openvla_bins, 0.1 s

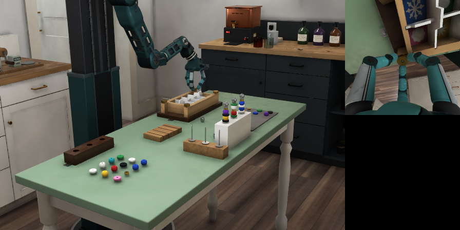R 114 -146 2315, 1 96 30, -98 7 -18, 25, tips 0 -22 152, 18 10 152, -18 10 151. Base. Camera 644, -2 -95 -30

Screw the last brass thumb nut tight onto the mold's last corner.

128 128 128 128 99 118 26 128 132 126 123 125 126 133 126 126 128 128 128
